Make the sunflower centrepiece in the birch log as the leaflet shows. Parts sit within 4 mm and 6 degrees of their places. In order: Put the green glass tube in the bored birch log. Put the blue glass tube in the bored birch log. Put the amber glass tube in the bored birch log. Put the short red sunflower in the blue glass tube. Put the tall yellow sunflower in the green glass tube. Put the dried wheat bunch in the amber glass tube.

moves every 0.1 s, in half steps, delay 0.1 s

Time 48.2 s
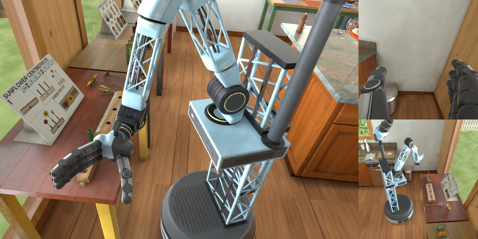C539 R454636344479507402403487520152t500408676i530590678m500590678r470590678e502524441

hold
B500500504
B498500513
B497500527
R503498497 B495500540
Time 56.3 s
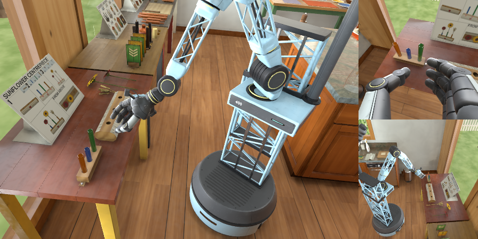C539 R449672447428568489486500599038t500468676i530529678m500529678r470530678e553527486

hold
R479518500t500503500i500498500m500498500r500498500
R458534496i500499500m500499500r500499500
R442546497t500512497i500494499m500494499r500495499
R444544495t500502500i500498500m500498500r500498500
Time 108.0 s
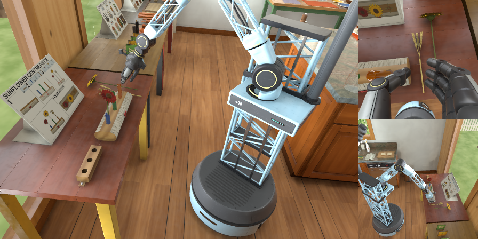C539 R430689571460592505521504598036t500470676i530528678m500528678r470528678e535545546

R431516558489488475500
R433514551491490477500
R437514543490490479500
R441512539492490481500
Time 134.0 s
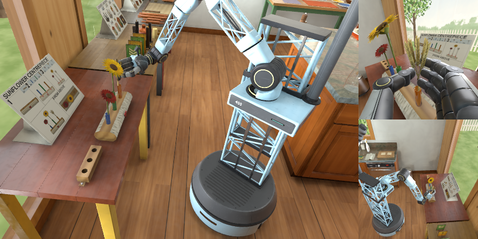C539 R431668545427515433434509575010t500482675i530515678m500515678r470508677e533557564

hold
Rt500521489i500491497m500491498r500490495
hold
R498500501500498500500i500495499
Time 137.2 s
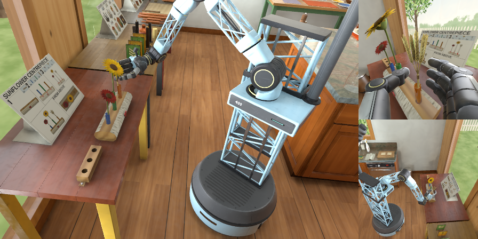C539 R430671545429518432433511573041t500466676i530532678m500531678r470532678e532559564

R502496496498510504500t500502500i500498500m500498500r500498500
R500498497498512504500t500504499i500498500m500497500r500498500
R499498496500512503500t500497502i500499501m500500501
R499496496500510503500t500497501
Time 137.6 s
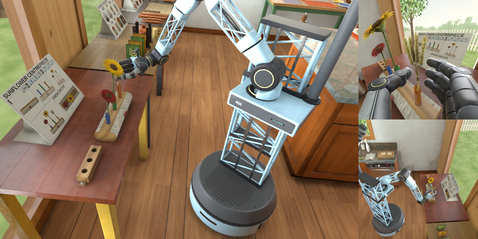C539 R430670545424515437438510578032t500473675i530528677m500528678r470528678e533557564

R499496496500510503500
R500496497498510504500t500499500
R502496496498510504500
R500496497498510504500
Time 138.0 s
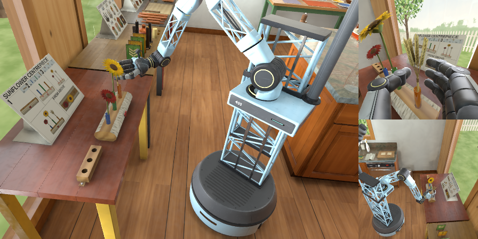C539 R430669544419513443444509582034t500470676i530528678m500528679r470528678e533556563

R499496496500510503500
R499496496500510503500
R499496496500508503500
R500498497500506503500
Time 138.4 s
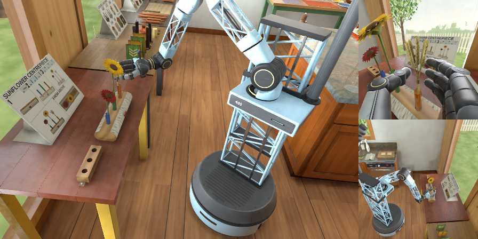C539 R429668544415511449450508586034t500470676i530528678m500528679r470528678e534555562

hold
R502500499
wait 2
Rt500504500i500496500m500495500r500498501
Rt500505500i500495500m500494500r500496501
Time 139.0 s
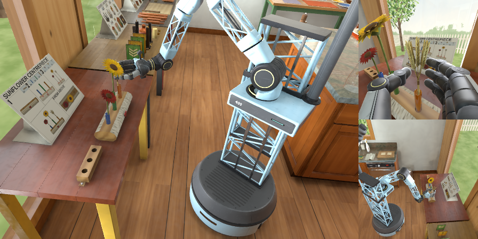C539 R429668543414510451451508587034t500470676i530528678m500528679r470528678e534555562

Rt500505500i500495500m500494499r500495500
Rt500505500i500495500m500494500r500494500
Rt500505500i500495500m500494500r500494500
Rt500505500i500495500m500495500r500495500
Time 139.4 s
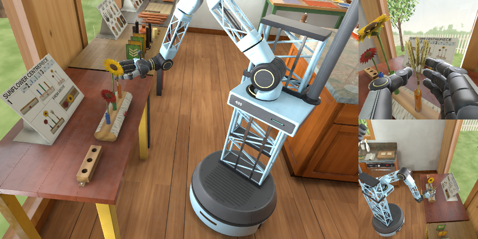C539 R429668543414510451451508587021t500476676i530521678m500520678r470522678e534555562

Rt500505500i500495500m500494500r500494500
Rt500505500i500494500m500494500r500494500
Rt500499500i500498500m500499500r500494500
Rt500500499i500500499m500500499r500494499
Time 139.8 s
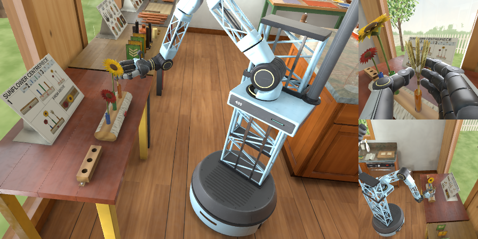C539 R429668543414510451451508587013t500479676i530517679m500516679r470516678e534555562

Rt500500499r500494499
Rr500494500
Rt500502500i500498500m500498500r500500499
Rt500505498m500497499r500500499
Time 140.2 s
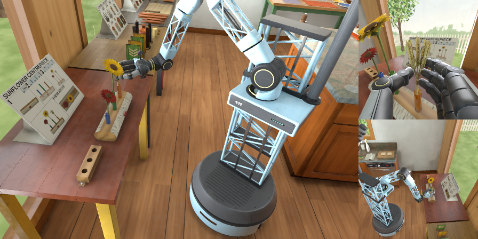C539 R429668543414510451451508587014t500478676i530517678m500516678r470511678e534555562

hold
Ri500498499r500499499
Rt500504499
Rt500503499i500497499
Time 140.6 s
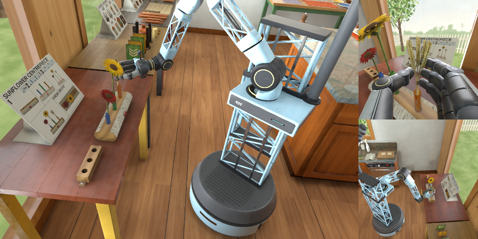C539 R429668543414510451451508587012t500480675i530517678m500515678r470512678e534555562

Rr500498500
hold
hold
R500482500
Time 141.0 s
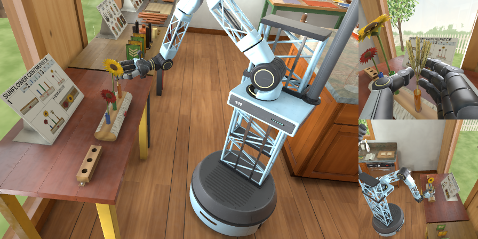C539 R429668543414510451451508587012t500480675i530516678m500515678r470512678e534555562

R502462499500500503500
R504442499
R504432499501500504500
R504422499
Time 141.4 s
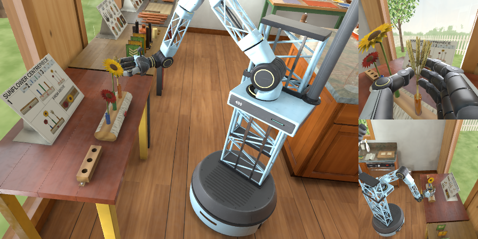C539 R430662543413509451451508587012t500479675i530516678m500515678r470512678e537551560

R504416499501500504500
R504414499501500504500
R503416500501500504500
R498420504501498504500e544460481
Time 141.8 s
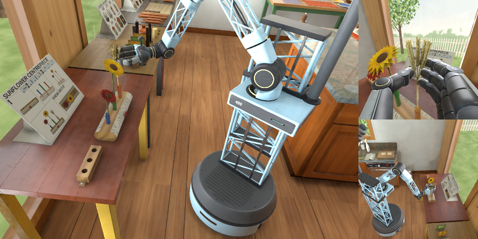C539 R430645543413507451451505587012t500479675i530516678m500515678r470512678e545541554

R491428511501494504500e535474492
R475452526503490503500e508498509
R463480537501486502500
R463496537500486500500
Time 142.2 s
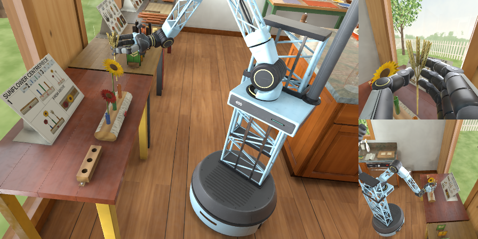C539 R427631546415506447447503585012t500479675i530516678m500515678r470512678e550537554

R474500528498490501500
R486496512
R492496506500498500500
hold
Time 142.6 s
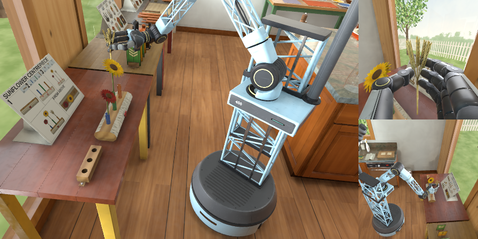C539 R423631551419505442442503581012t500479675i530516678m500515678r470512678e548540557

hold
hold
hold
hold
R512506487
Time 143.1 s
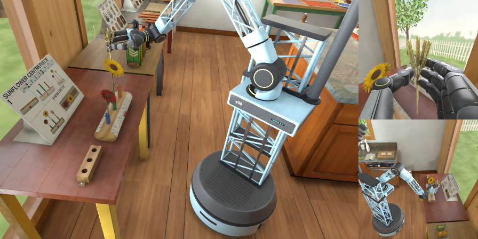C539 R422630551419505442442503581012t500479675i530516678m500515678r470512678e548540557

R528512474
R540518464502500499500
R541520462
R529524473
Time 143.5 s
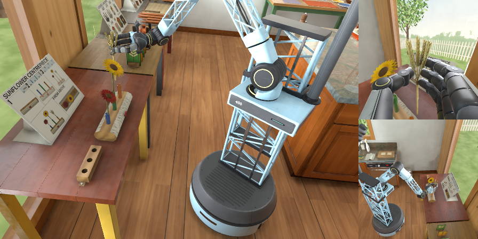C539 R428633546419506442442503581012t500479675i530516678m500515678r470512678e549538555

R516530484
R506532495
R502532499
R500538500499498498500
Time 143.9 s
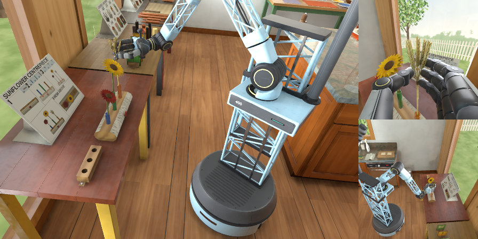C539 R431640543419506442442503581012t500479675i530516678m500515678r470512678e547540556

R498552501
R498570504499500498500
R497580503499500498500
R497582503499500496500
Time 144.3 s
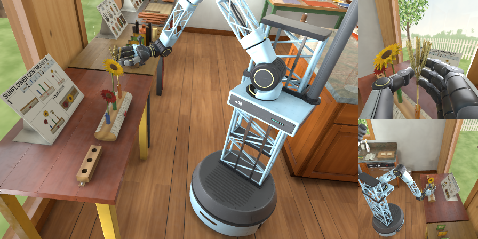C539 R431653544419507441441505581012t500479675i530516678m500515678r470512678e540548560

R495574504499500496500e469548529
R498556504
R500542503499502498500
R498530501
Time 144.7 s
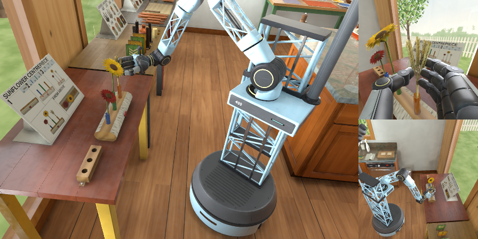C539 R430664544420507441441506581012t500479675i530516678m500515678r470512678e536555565

R497522500499500498500
R498512501500500497500
hold
hold
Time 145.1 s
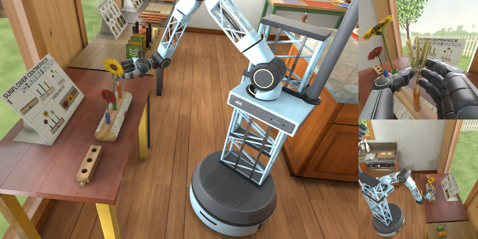C539 R430668544419508441442507581012t500479675i530516678m500515678r470512678e533558566

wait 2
Rt500501500i500499500m500499500r500499500
Rt500501500i500499500m500499500r500501500
Rt500499500i500501500m500501500
Rr500501500
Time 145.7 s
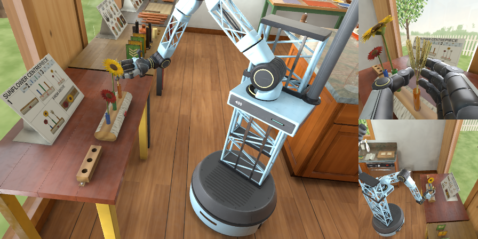C539 R430668544419509441442507581013t500479676i530516678m500515678r470512678e533558566

Rt500499500i500502500m500502500r500501500
Rt500498500i500502500m500502500r500502500
Rt500495500i500505500m500505500r500505500
Rt500491500i500509500m500510500r500512500
Rt500489500i500511500m500512500r500516500
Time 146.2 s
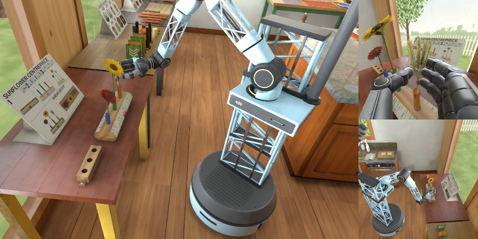C539 R430668544419509441442507581023t500474676i530522678m500521678r470518678e533558566

Rt500490500i500510500m500511500r500514500
Rt500494500m500507500r500509500
Rt500498500m500504500
hold
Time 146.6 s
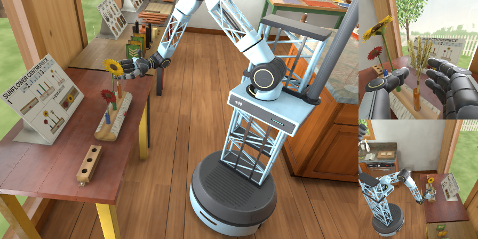C539 R430668544419509441442507581043t500465676i530532678m500532678r470532678e533558566

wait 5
R508510506t500498500i500502500m500502500r500502500
R517520514
R532518525
R546506532
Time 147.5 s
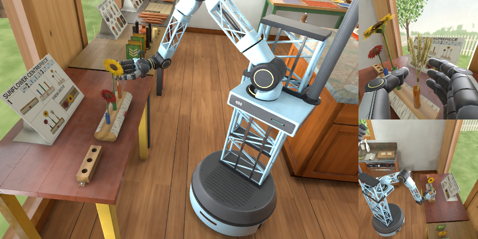C539 R432671546419509442442507581046t500464676i530533678m500534678r470534678e534560568

R562496542
R572494551
R574494550
R571494547
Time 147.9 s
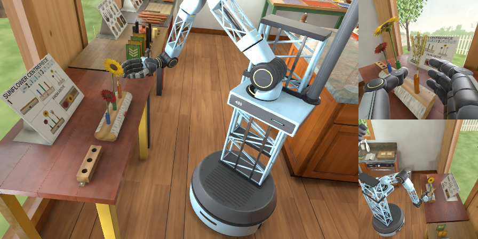C539 R445671555419509442442507581047t500464676i530534678m500534678r470534678e540557572

R561494538498498501500
R548496532
R527498519
R511498507
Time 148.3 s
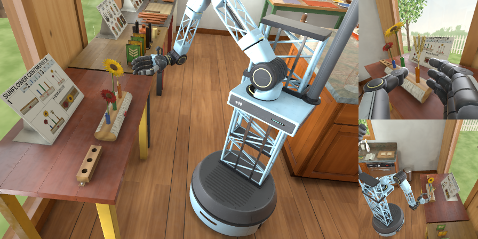C539 R456670563419508442442508581047t500464676i530534678m500534678r470534678e544556576

hold
hold
R500500500
hold
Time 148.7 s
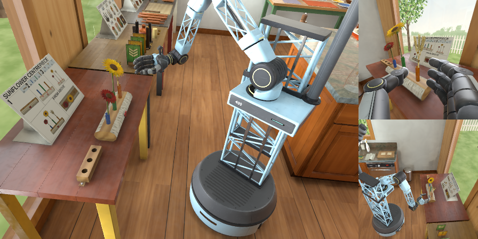C539 R456669563419508441442508581047t500464676i530534678m500534678r470534678e544556576

hold
hold
hold
hold
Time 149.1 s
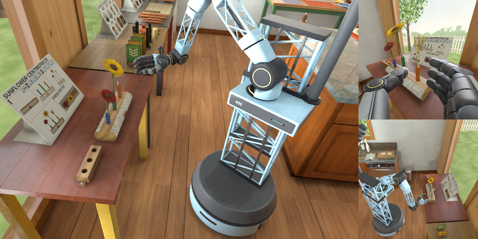C539 R456669564420508441442508581047t500464676i530534678m500534678r470534678e544556576

done
